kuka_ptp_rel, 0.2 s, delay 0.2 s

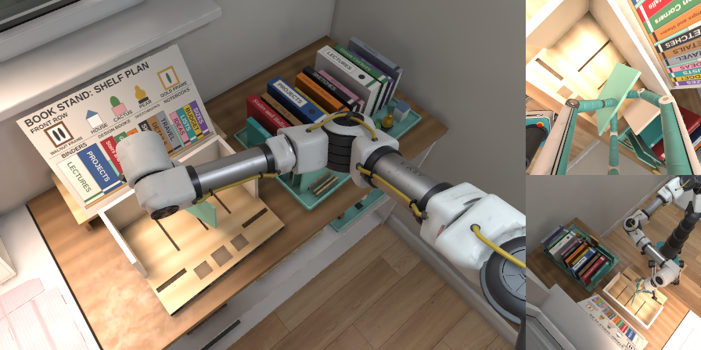R joints 50 52 -51 99 54 -108 146, 567 -446 192, -1 -28 -96, -39 -88 26, 26, tips 0 2 195, 24 15 199, -24 15 199. Torso joints 460. Base. Camera 318 -44 1007, 8 -51 -85, -99 -16 0

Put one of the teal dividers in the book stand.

PTP_REL {A1 3.02, A2 -4.94, A3 -1.40, A4 -9.76, A5 -0.72, A6 1.38, A7 1.61}
GRIP(24.1)
SET_torso({t1 -1.2})
